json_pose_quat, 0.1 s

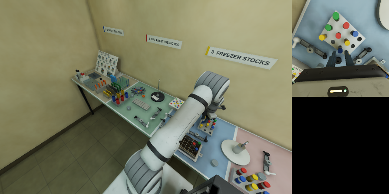R -41 -609 866, 0 0 -100, -72 69 0, 27. Base. Camera -23 86 1581, 48 -57 -67, -76 -64 0
{"arm": {"position": [-0.041, -0.609, 0.866], "rotation": [0.001, -0.394, 0.919, -0.001], "gripper": 0.027}, "base": [0.000, 0.000, 0.000]}

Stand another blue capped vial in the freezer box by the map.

{"arm": {"position": [-0.041, -0.608, 0.852]}}
